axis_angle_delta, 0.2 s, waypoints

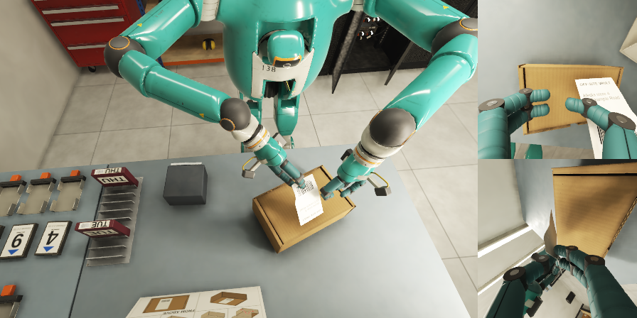R 556 -19 192, 40 64 -66, -67 -29 -69, 0, tips 0 -9 145, 12 3 146, -12 8 146. L 573 81 143, 15 -20 -97, 37 -90 24, 20, tips 0 19 130, 12 -18 131, -12 -18 131. Base. Camera 804 -164 717, -53 0 -85, 5 100 -3

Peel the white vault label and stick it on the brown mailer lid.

right position: -0.1 0.0 -0.3; rotation: 0.79 -0.17 -0.58 0.1; thumb: 0.0 0.3 -0.1; index: 0.0 -0.4 -0.2; middle: 0.0 -0.1 0.0
left position: 0.0 0.0 0.0; gripper: 2.0; thumb: 0.0 0.0 0.0; index: 0.0 0.1 0.0; middle: 0.0 0.0 0.0
base: 0.0 0.0 0.0
